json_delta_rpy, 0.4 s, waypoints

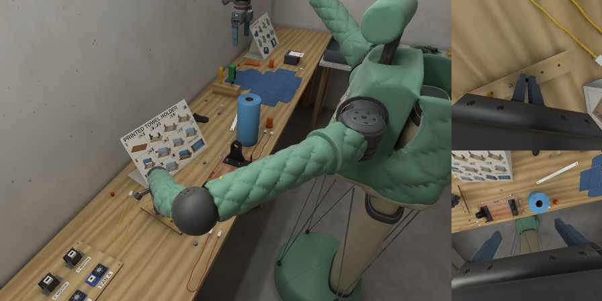R 629 -128 620, 0 0 -100, 0 -100 0, 110. L 763 460 35, 12 12 -99, 69 -72 0, 8. Base. Camera 146 1041 1098, 32 -67 -67, -90 -43 -1

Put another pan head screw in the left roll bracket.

{"right": {"position": {"x": 0.0, "y": 0.2, "z": 0.0}}, "left": {"position": {"x": -0.2, "y": -6.1, "z": 34.4}, "rotation": {"roll": 0.0, "pitch": 0.1, "yaw": 2.0}}, "base": {"forward": 0.0, "left": -0.1, "turn_left": 0.0}}
